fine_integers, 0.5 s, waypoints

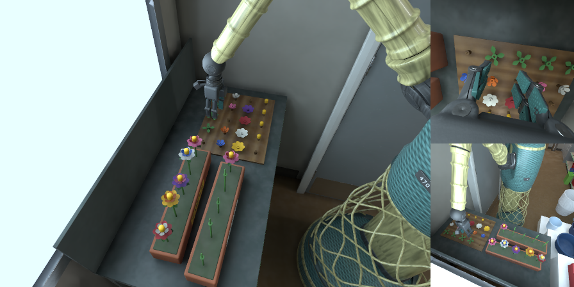R 637 -592 126, 1 0 -100, -60 -80 0, 54. Base. Camera 808 222 912, -13 -62 -78, -97 22 -2
63671,-59171,12622,29792,-9968,114,5419,0,0,0

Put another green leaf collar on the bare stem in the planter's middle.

63590,-65192,6791,29593,-10420,111,5419,-5,0,-1
